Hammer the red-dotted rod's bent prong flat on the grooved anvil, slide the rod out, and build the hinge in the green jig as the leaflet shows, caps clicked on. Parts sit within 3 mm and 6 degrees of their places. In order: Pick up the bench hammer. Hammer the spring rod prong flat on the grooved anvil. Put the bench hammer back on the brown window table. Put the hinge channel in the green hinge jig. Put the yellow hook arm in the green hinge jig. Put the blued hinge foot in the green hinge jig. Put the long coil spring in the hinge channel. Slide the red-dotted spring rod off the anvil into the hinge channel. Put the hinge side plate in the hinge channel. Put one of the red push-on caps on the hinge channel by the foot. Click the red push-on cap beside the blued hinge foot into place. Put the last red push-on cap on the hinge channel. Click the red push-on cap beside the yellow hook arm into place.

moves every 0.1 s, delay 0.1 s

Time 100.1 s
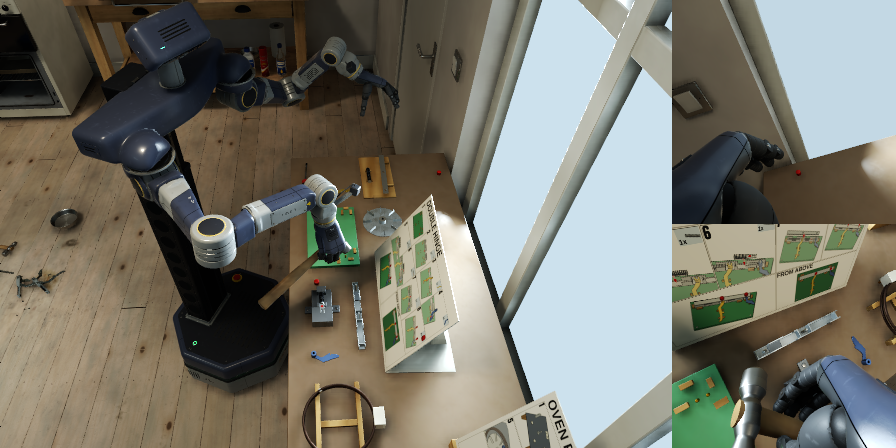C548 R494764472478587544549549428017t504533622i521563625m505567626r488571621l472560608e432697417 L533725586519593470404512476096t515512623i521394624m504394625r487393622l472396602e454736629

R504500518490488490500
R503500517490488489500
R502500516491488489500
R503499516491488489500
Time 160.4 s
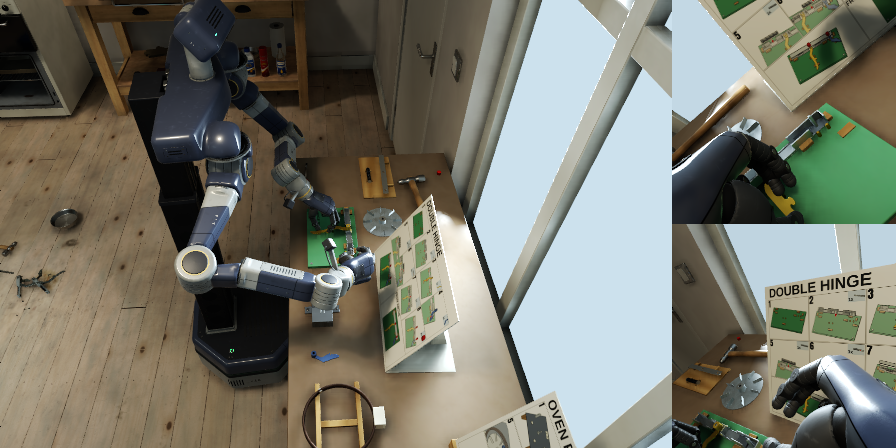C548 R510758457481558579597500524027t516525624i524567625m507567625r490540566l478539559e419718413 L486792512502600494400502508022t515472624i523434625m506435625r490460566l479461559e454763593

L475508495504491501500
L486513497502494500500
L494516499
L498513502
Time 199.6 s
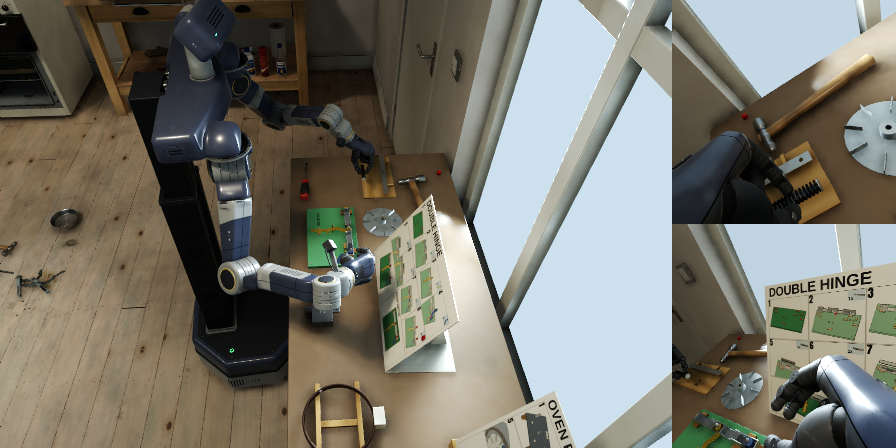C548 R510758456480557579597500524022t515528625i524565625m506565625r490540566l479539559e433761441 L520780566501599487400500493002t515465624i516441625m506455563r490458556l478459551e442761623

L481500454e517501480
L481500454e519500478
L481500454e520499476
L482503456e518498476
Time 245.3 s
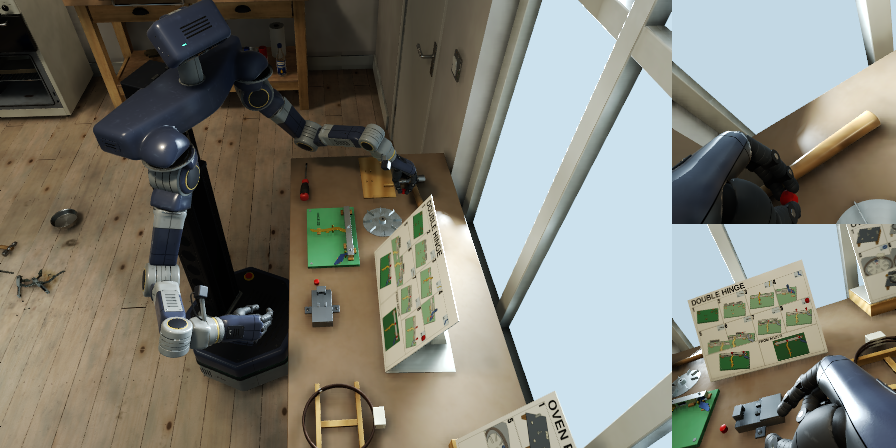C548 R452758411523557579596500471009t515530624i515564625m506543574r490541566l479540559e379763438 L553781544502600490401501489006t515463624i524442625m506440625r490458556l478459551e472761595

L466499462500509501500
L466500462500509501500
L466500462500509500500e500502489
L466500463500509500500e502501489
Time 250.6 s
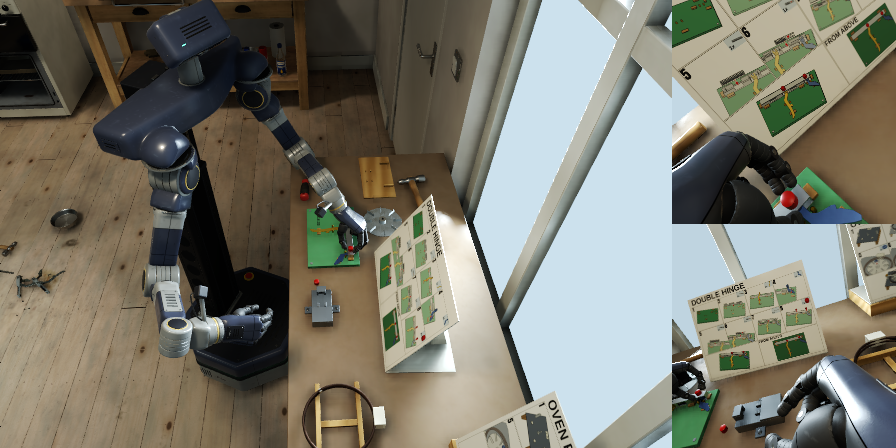C548 R451758411523557579596500471009t515530624i515564625m506543574r490541566l479540559e379763438 L509793493491598481404497527022t515471624i524435625m506434625r490460562l478461556e464769581

Lr500499503l501500504
Lr500500502
Lr500500502
hold
L500496502
L500490502
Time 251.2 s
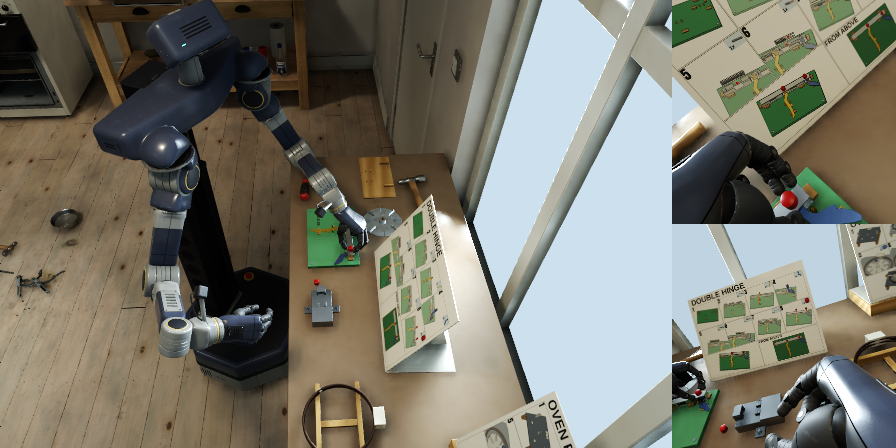C548 R451758411523557579596500471009t515530624i515564625m506543574r490541566l479540559e379763438 L509793493491598481404497527022t515471624i524435625m506434625r490459566l479461560e464769581

L497489503
L494493506
L493498508
L493501508
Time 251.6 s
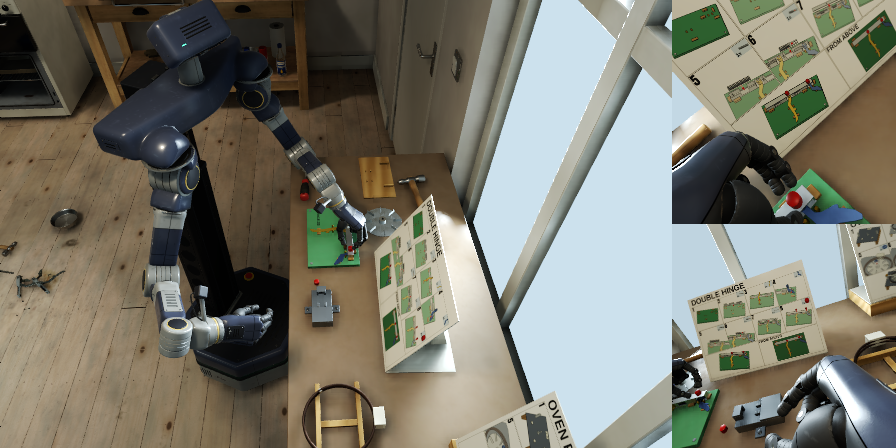C548 R452759411523557579596500471009t515530624i515564625m506543574r490541566l479540559e379763438 L508790494491598481404497527022t515471624i524435625m506435625r490459566l479461560e464769581

L494504507
L497506504
L499507502e499500503
L499510501
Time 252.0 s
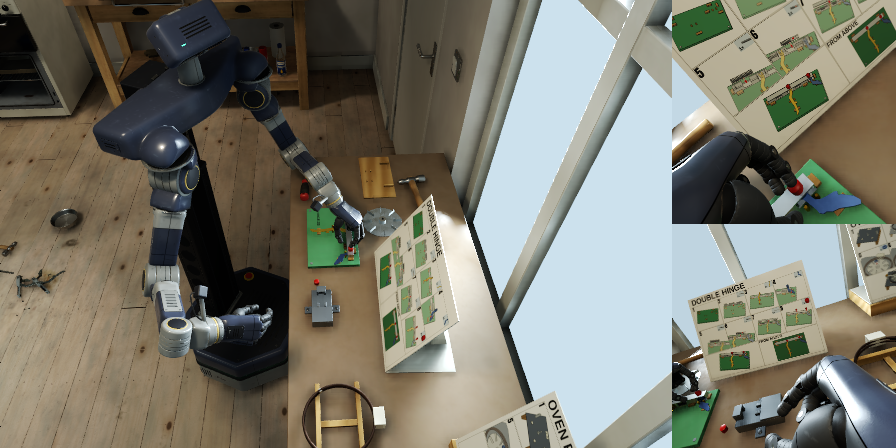C548 R451758411523557579596500471009t515530624i515564625m506543574r490541566l479540559e379763438 L507791496492598481404498527022t515471624i524435625m506435625r490459566l479461560e460770582

L499510501
L498510502i500498501
hold
hold
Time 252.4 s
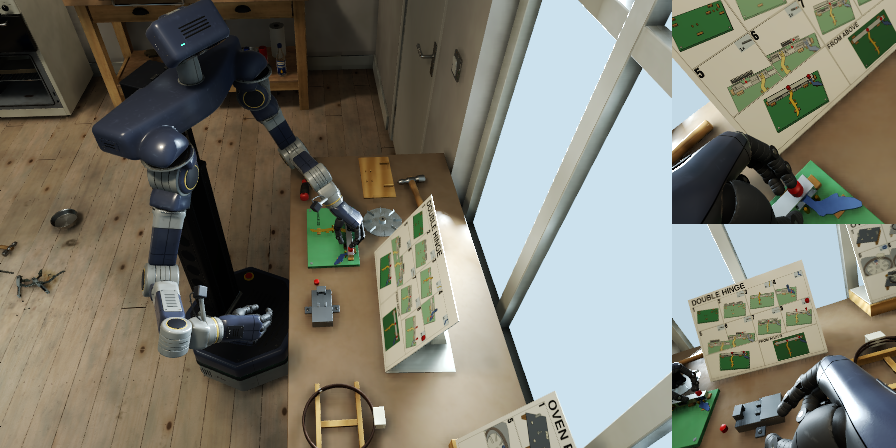C548 R451758411524557579596500471009t515530624i515564625m506543574r490541566l479540559e379763438 L507791496493598479404499527021t515471624i524436624m506435625r490459566l479461560e459770583

L498505502i500497502
L498500502
L499497500i499497502
L501495499
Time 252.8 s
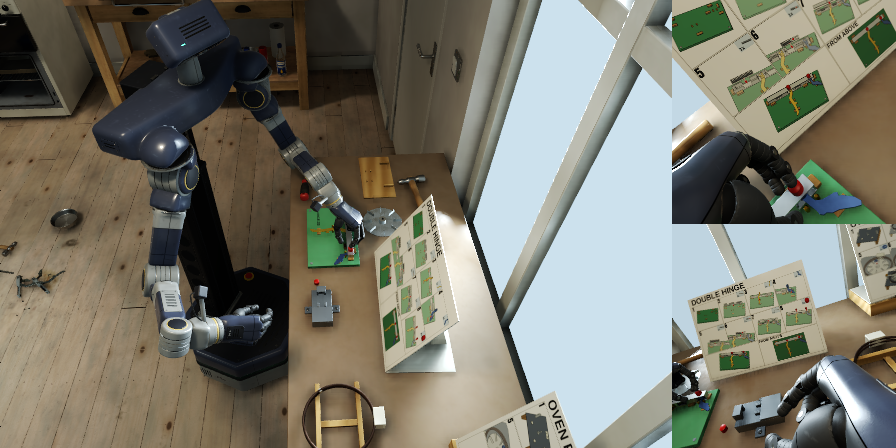C548 R451759411523557579596500471009t515530624i515564625m506543574r490541566l479540559e379763437 L507791496492598480404498527021t515471624i524435626m506435625r490459566l479461560e460770583

L504495497
L506497495i500501499
L506500495i501502499
L506501496
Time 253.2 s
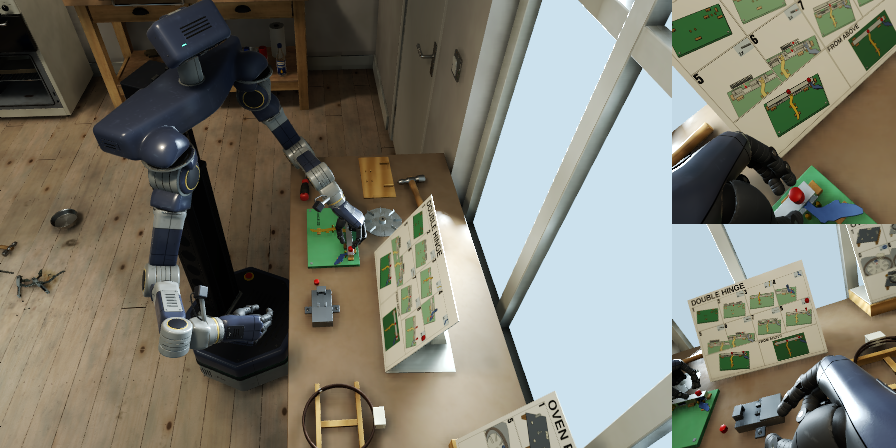C548 R451758411523557579596500471009t515530624i515564625m506543574r490541566l479540559e379763438 L508789495491598481404497527023t515471624i523433627m506435625r490459566l479461560e464769581

L503505498
L501508500
L500509501
L499508502
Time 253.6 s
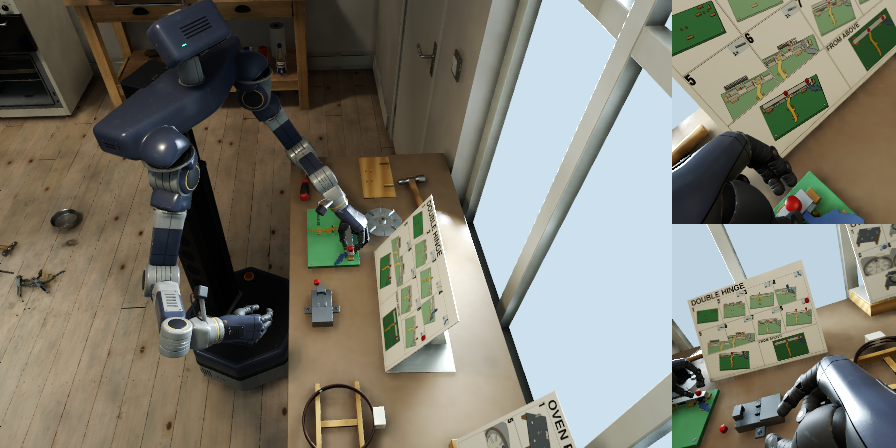C548 R452758411523557579596500471009t515530624i515564625m506543574r490541566l479540559e379763438 L510792493491598481404497527022t515471624i524435626m506435625r490459566l479461560e465768581

L499505501
hold
hold
Lt500497500i500506499m500504500
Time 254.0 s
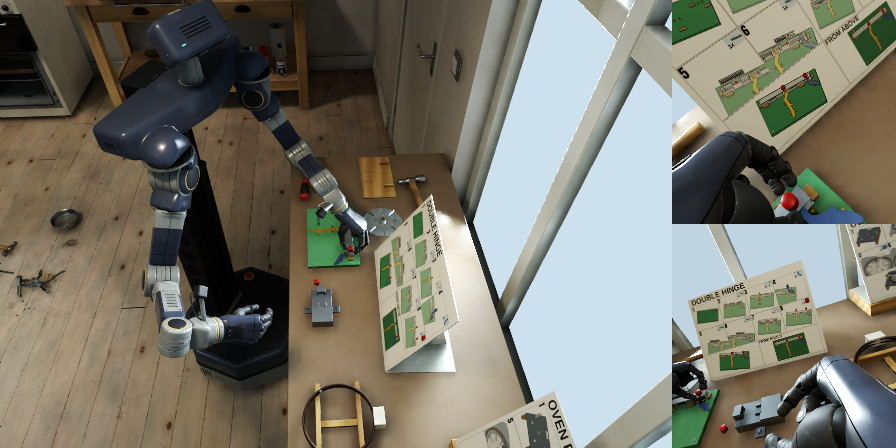C548 R451758411523557579596500471009t515530624i515564625m506543574r490541566l479540559e379763438 L510794493491598481404497527022t515471624i524435626m506435625r490459566l479461560e464769581

Lt500496500m500505500
Li499506500m500505500
Lt500497500i499504500m500505500
Lt500501500i500504500m500505500
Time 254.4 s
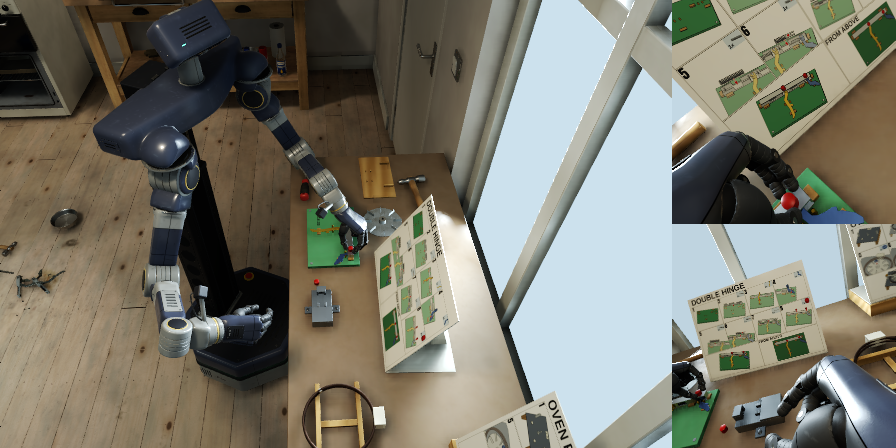C548 R451758411523557579596500471009t515530624i515564625m506543574r490541566l479540559e379763438 L510794493491598481404497527012t515468624i524441625m506440625r490459566l479461560e464769581

Li500505500m500505500
Li500505500m500501500
Li500506500
Lt501496499i500501499m500502499
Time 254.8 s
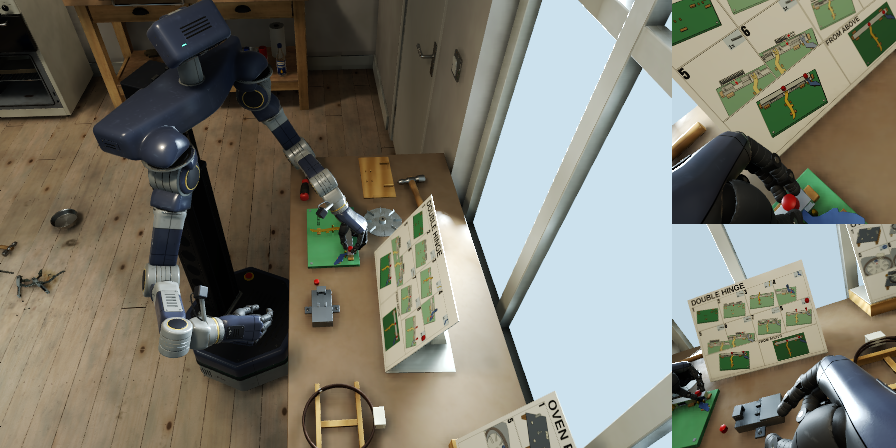C548 R452758411523557579596500471009t515530624i515564625m506543574r490541566l479540559e379763438 L510794493491598481404497527011t515470624i524445626m506443626r490459566l479461560e464769581

Lt501492498i499503498m500505498r500500498l500500498
L499499502t501494499i499501499m500504499r500500497
L499498502t500494499i499503499m500504498l501500497
L499497501t500493499m500505498r500500497
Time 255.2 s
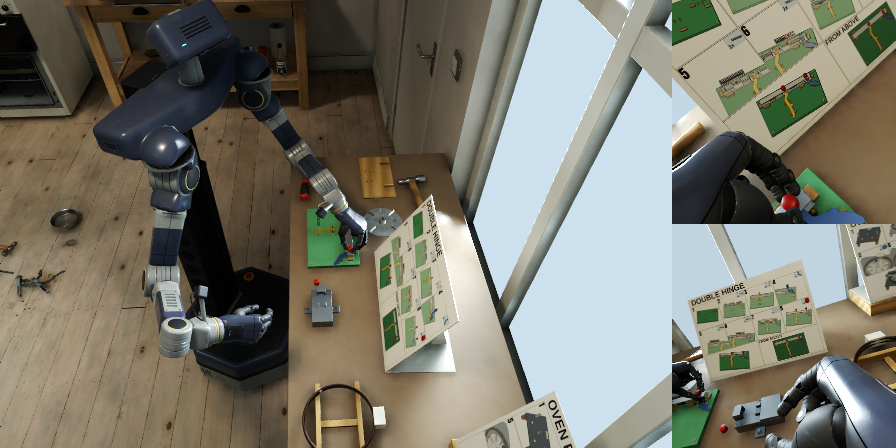C548 R451758411523557579596500471009t515530624i515564625m506543574r490541566l479540559e379763438 L510794493491598481404497527010t515468624i524445626m506443626r490459564l479461558e464769581

L500496501t500493498i499504498r500500497l501500497
L500496501m499506497
L499497501t501491497m499507497r500500497l500500498
L499498501l500500498
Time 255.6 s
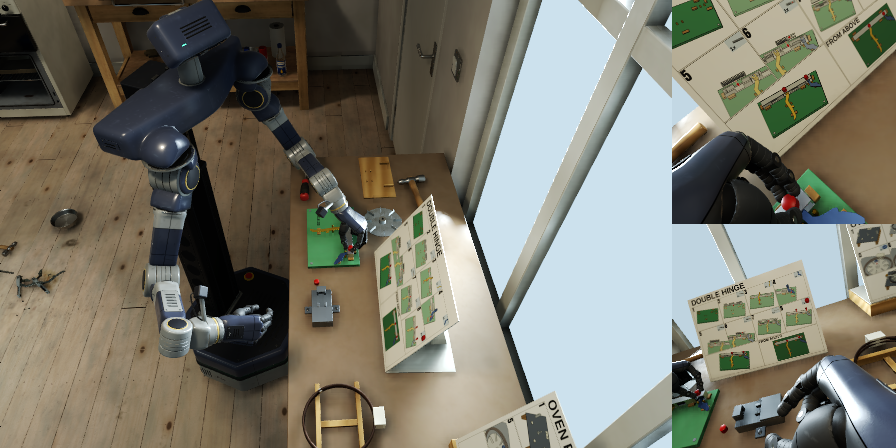C548 R452758411523557579596500471009t515530624i515564625m506543574r490541566l479540559e379763438 L510793493491598481404497527009t515468624i524446625m506443626r490460561l479461555e464769581

Lt501490497i499504499r500499497l500500498
Ll500499498
Lm500508496r500499498
Lr499499498l500499499
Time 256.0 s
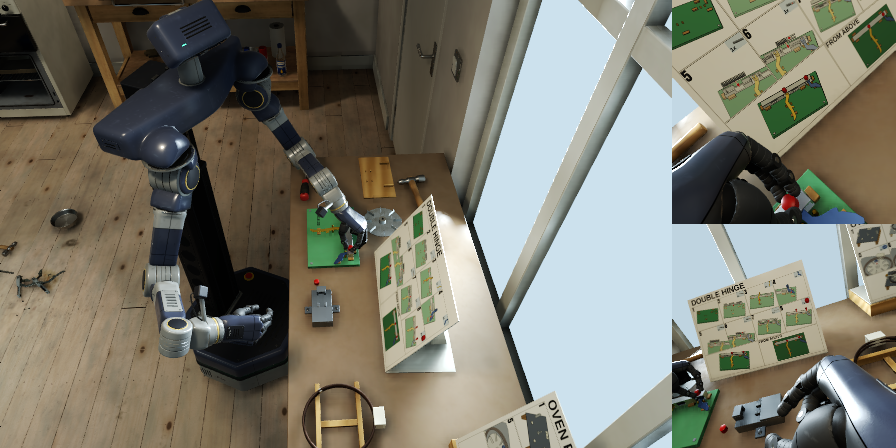C548 R452758411523557579596500471009t515530624i515564625m506543574r490541566l479540559e379763438 L510793493491598481404497527008t515468624i524446625m506443626r490459558l479460553e464769581

hold
L499501501
L499502501r500499499l500499499
L499502502
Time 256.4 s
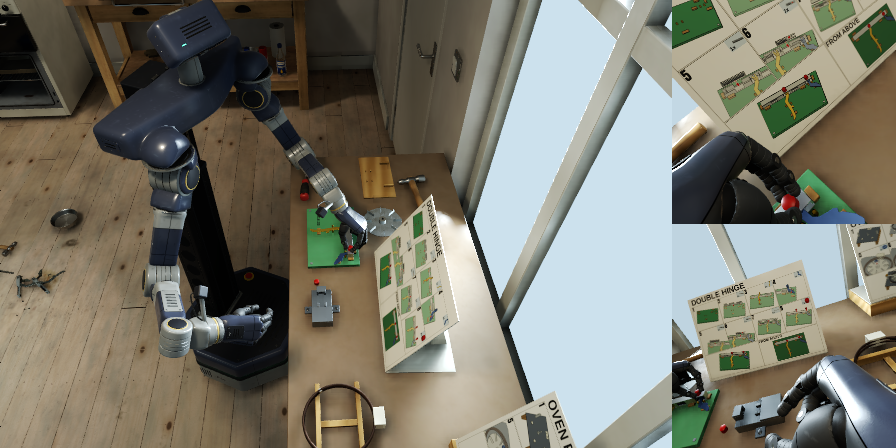C548 R452758411523557579596500471009t515530624i515564625m506543574r490541566l479540559e379763438 L510793493492598481404497527008t515468624i524446625m506443626r490458557l478459552e464769581

Lt500494499i499502499m500504498
Lt500499500i500501500m500501500r500501500l500501501
Lt500501500i500499500m500499500
Lt500503500i500497500m500497500
